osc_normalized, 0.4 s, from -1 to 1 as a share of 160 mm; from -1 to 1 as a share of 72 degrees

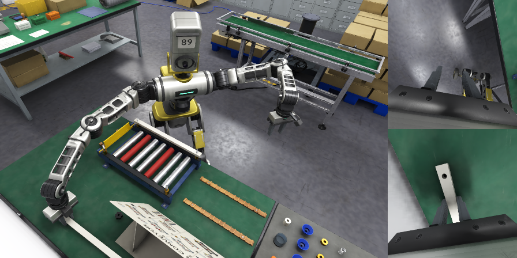R 492 -619 14, 6 -7 -100, -64 76 -10, 22. L 416 356 187, 0 0 -100, 0 -100 0, 48. Base. Camera 1043 -304 997, -66 25 -71, 31 95 5

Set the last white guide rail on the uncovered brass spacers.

[-0.204, -0.209, 0.290, 0.000, 0.000, 0.000, 1.00, 0.000, 0.000, 0.000, 0.000, 0.000, 0.000, 0.12, 0.000, 0.000, 0.000]
